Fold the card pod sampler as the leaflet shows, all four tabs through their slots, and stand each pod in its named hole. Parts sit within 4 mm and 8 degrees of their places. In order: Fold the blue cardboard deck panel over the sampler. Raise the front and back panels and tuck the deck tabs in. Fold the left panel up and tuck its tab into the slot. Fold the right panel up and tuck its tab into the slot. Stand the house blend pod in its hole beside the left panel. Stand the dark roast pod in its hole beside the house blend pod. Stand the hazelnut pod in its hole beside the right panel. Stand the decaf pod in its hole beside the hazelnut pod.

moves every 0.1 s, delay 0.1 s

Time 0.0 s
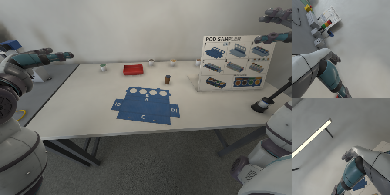C546 R602518350417499556552463577119t521486652i530630654m506630655e615636263 L418536340549503587587488451119t521513652i530370654m506370654e405635228 E477545

hold
R500497500e504497495 L500498500e506500503
R500492499e511490488 L500492499e517498508
R501485499e515482482 L501483499e525492511
R501478499e516475482 L501477499e527485512
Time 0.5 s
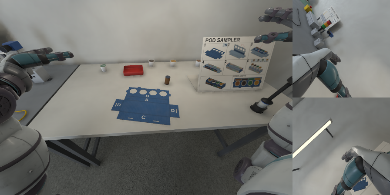C546 R601517350417499556552463577119t521486652i530630654m506630655e619635259 L418536340549503587587488451119t521513652i530370654m506370654e410637232 E477545

R501473499501500500500e517471486 L501473500e525480513
R500473500e515471489 L500473500e521479513
R500475500e512473492 L500474501e517479510
R499478500e508476493 L500477500e515480506
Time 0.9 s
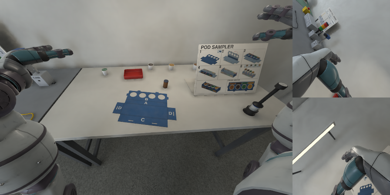C546 R601516352417499556552463577119t521486652i530630654m506630655e623635258 L417534342549503587586488451119t521513652i530370654m506370654e416639239 E477545

R499478500e507476494 L500478500e514480505
R500478500e506477494 L500479500e514480504
R500477500e507475495 L500478501e514480505
R500479500e507476494 L500479501e514480505
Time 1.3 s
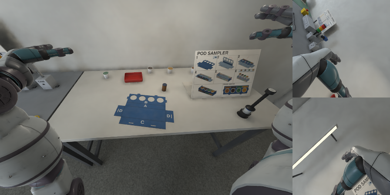C546 R599516355417499556552463577119t521486652i530630654m506630655e626632257 L416534345549503587587488451119t521513652i530370654m506370654e423639244 E477545

R500479500e507476494 L500479500e515480506
R500481501e506477493 L500481500e517481505
R500485501499500500500e504479491 L499485500e519483501
R499492501e503486490 L500493501e519490500
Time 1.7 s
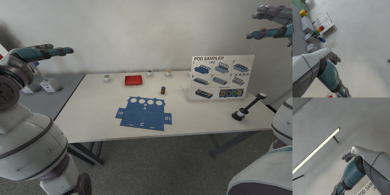C546 R599517357417499556552463577119t521486652i530630654m506630655e628632256 L415536347549503587587488451119t521513652i530370654m506370654e429640248 E477545

Re503494492 L500499501e514497501
R500501501 L500501501
hold
R500499500 L500499500
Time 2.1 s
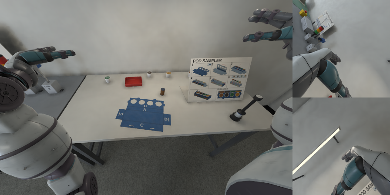C546 R598519358417499556552464577119t521486652i530630654m506630655e628632254 L415537348549503587587488451119t521513652i530370654m506370654e432641248 E477545

hold
B499501498
B496505493
B493510485
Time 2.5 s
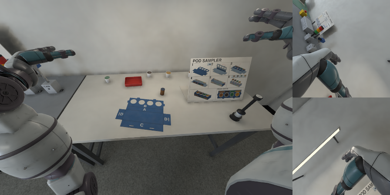C546 R598519358417499556552464577119t521486652i530630654m506630655e628632254 L415537347549503587587488451119t521513652i530370654m506370654e432641248 E477545

B489516477
B485522470
B481527463
B479531458
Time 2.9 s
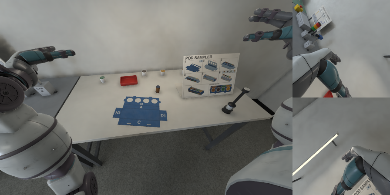C546 R598518358417499556552464577119t521486652i530630654m506630655e628632254 L415537348549503587587488451119t521513652i530370654m506370654e432641248 E477545

B477534453
B476536450
B475538447
B474539446
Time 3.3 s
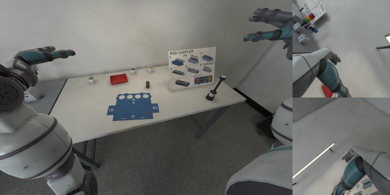C546 R598518358417499556552464577119t521486652i530630654m506630655e628632254 L415537348549503587587488451119t521513652i530370654m506370654e432641248 E477545

B474539446
B475537447
B477535450
B478533454
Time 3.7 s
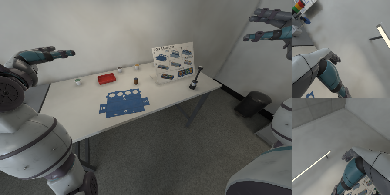C546 R598518358417499556552463577119t521486652i530630654m506630655e629632255 L415537348549503587587488451119t521513652i530370654m506370654e432641249 E477545

B480529459
B483525465
B486520472
B489515479
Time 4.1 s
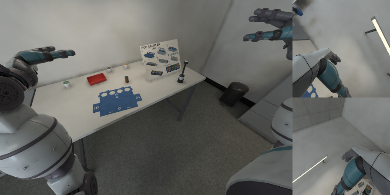C546 R598518358417499556552463577119t521486652i530630654m506630655e629632255 L415537348549503587587488452119t521513652i530370654m506370654e432641249 E477545

B493509486
hold
hold
hold
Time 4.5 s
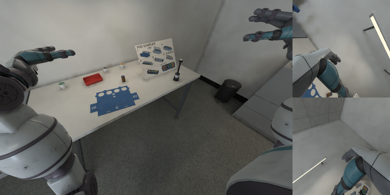C546 R598518358417499556552463577119t521486652i530630654m506630655e629632254 L415537348549503587587488452119t521513652i530370654m506370654e432641249 E477545

hold
hold
hold
hold
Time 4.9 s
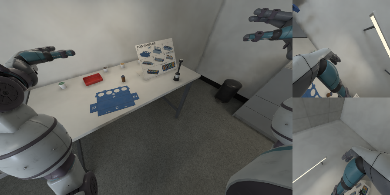C546 R598518358417499556552463577119t521486652i530630654m506630655e629632254 L415537348549503587587488451119t521513652i530370654m506370654e432641249 E477545

hold
hold
Lt522489503i501491497m500496500
Lt559453496i503475488m500480496
Lt574416475i505466479m500462488
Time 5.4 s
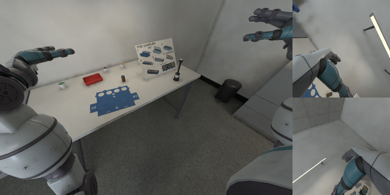C546 R598518358417499556552463577119t521486652i530630654m506630655e629632254 L415537348549503587587488451118t546501655i531361650m506364654e432641249 E477545

Lt548393450i507461469m500452477
Lt497400443i505476478
Lt474436461m501484488
Lt480475486i501497497m501492492
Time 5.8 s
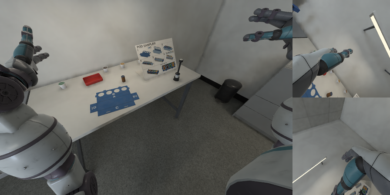C546 R598518358417499556552463577119t521486652i530630654m506630655e629632254 L415537347549503587587488451039t586381595i537325622m506317632e432641249 E477545

Lt491497502i501504504m500505505
Lt494509513i502514514m500562526
Lt485517519i502529523m501622502
Lt474523518i502533523m501621450
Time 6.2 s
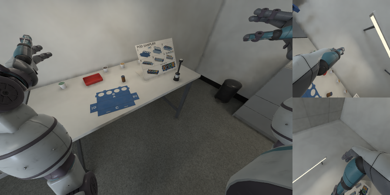C546 R598518358417499556552463577119t521486652i530630654m506630655e629632254 L415537348549503587587488451004t571384606i539338635m507379656e432641248 E477545

Lt472519511m500572430
Lt483511504i500512506m500519452
Lt494505500i500505502
Lt499503501m501500492
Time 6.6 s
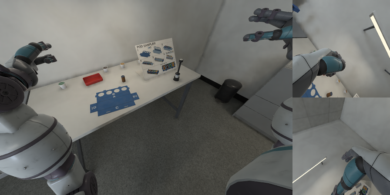C546 R598518358417499556552463577119t521486652i530630654m506630655e629632254 L415537348549503587587488451000t545402616i540363649m507451586e432641249 E477545

Lt500503501m500499494
Ri499500500m500492500 Lt499502501m500499495
Ri496500500m500468494
Ri493500499m501438471
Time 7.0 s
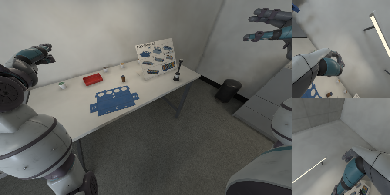C546 R598518358417499556552463577117t521486652i529629654m506619654e629632254 L415537348549503587587488451000t545404617i540364650m507450580e432641249 E477545

Ri493500499m502436445
hold
hold
Rm501497491
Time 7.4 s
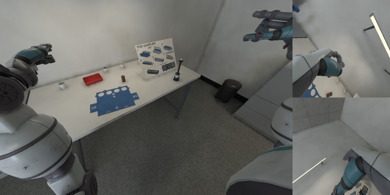C546 R598518358417499556552464577086t521486652i522629653m508555600e629632254 L415537348549503587587488451000t544404617i540364650m507450580e432641249 E477545

Rm501499493
hold
hold
hold
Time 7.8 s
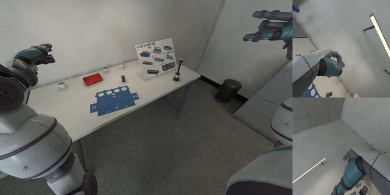C546 R598518358417499556552463577085t521486652i522629653m509554593e629632254 L415537348549503587587488451000t544404617i540364650m507450580e432641249 E477545

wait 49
R488510517497497500500t500503501i500490502 L512499506500504507500e472497491
R476519533495495501500t500507501i500486502 L524498512500508513500e444491482
R468523540494493500500t500510501i500485501 L527500514499510516500e433484480
R466522539494493500500t500511500i500488500 L527501513499511516500e446483486
